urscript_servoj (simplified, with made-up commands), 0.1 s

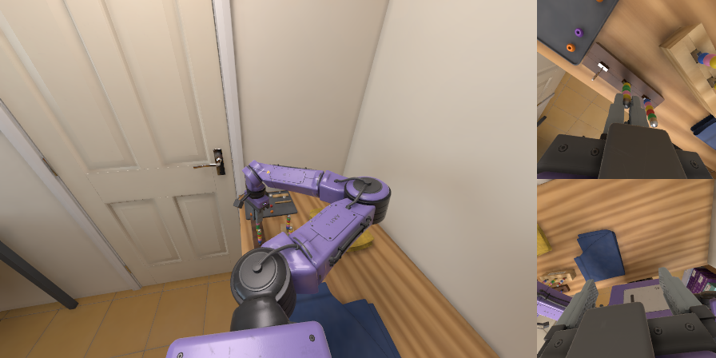R joints 148 2 83 62 88 145 -170, 355 46 497, 0 0 -100, 0 -100 0, 94. L joints 101 23 -91 121 113 -98 -80, 70 609 111, 0 0 -100, 55 -84 0, 12. Torso joints 699. Base. Head 84 33. Camera 59 89 635, 9 83 -55, 99 -10 0
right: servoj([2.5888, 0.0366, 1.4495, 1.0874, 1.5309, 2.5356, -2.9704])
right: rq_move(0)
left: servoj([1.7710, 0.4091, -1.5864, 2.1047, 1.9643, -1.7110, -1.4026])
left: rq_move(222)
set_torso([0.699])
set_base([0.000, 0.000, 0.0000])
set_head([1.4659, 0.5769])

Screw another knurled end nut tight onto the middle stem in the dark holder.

right: servoj([2.5877, 0.0380, 1.4508, 1.0898, 1.5313, 2.5340, -2.9679])
left: servoj([1.7032, 0.4051, -1.5856, 2.1149, 2.0427, -1.7777, -1.9780])
left: rq_move(236)
set_base([0.000, 0.000, -0.0004])
